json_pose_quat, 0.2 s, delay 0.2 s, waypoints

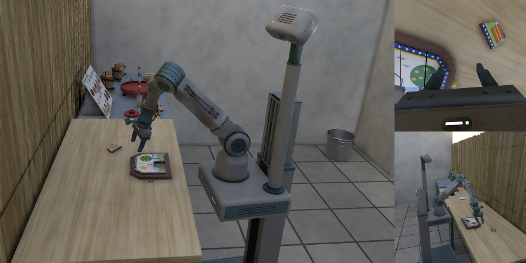R 428 -358 67, 24 -23 -94, 31 -90 30, 69. Base. Camera 607 1358 895, -25 -88 -40, -97 25 6
{"arm": {"position": [0.428, -0.358, 0.067], "rotation": [0.137, 0.970, 0.175, 0.097], "gripper": 0.069}, "base": [0.000, 0.000, 0.000]}

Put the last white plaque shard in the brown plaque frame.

{"arm": {"position": [0.518, -0.427, 0.068], "rotation": [0.110, 0.925, 0.360, 0.055]}, "base": [0.000, 0.000, 0.001]}
